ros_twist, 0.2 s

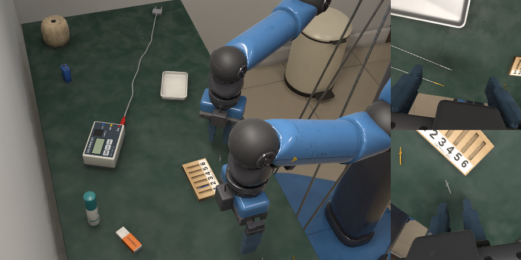R 386 -24 63, 0 -1 -100, 84 -54 0, 22. L 470 271 176, 0 0 -100, 0 -100 0, 94. Camera 741 718 998, -24 -62 -75, -95 32 5

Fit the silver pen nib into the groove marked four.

right_twist: {linear: {x: -0.029, y: 0.031, z: -0.076}, angular: {x: 0.01, y: 0.00, z: 0.40}}
right_gripper: {position: 0.022}
left_twist: {linear: {x: 0.000, y: 0.000, z: 0.000}, angular: {x: 0.00, y: 0.00, z: 0.00}}
left_gripper: {position: 0.094}
